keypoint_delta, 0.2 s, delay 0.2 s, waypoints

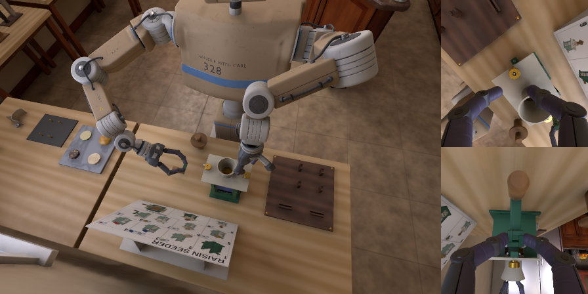R -188 826 362, 79 59 -19, 24 -1 97, 15, tips 0 -14 145, 0 17 146. L 62 697 302, 0 100 1, -73 0 -68, 32, tips 0 25 146, 0 -24 147. Base. Camera 913, -4 88 48, 100 4 0

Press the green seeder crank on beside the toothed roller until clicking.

R528533515538428504531427477t500532480i500452465 L501500500500500500500500500t500499500i500500500 B500500500
